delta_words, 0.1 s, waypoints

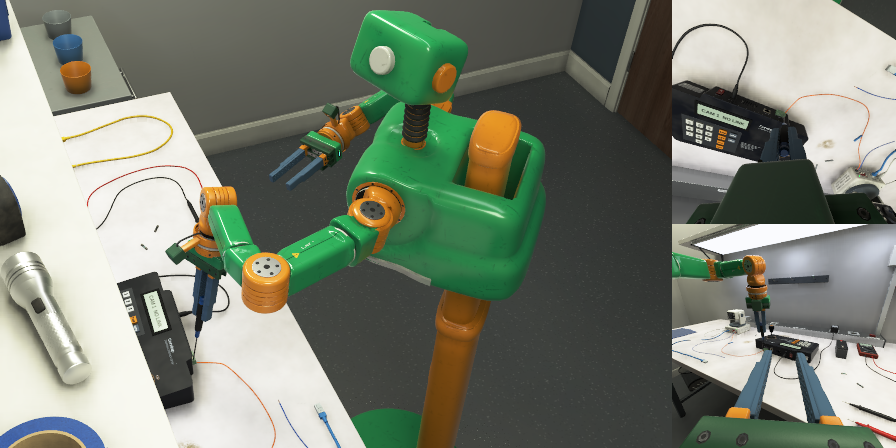R -56 1166 1396, -63 10 -77, -76 9 64, 35. L -189 1221 1089, -15 97 -21, 78 -1 -62, 12. Camera 1353, 3 68 74, 100 -4 0

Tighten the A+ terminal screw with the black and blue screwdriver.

R right 0 tipaway 0 L right 3 up 9 tipnear 2 cw 19 tipright 4 close 12
